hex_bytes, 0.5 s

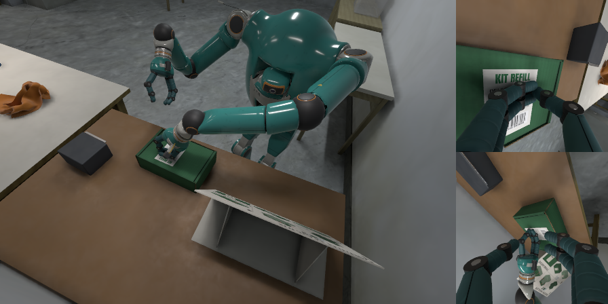R -206 516 638, -2 69 -72, 71 52 47, 40, tips 0 -29 145, 12 28 146, -12 28 146. L -180 616 471, -53 83 16, -78 -56 28, 0, tips 0 9 145, 12 0 144, -12 0 144. Base. Camera 702, 7 78 62, 100 -9 0

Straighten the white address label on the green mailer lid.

800800800800800800AE280080080080080080080080080084E6CB73B800800800FFE800800800800800800800800800800800800
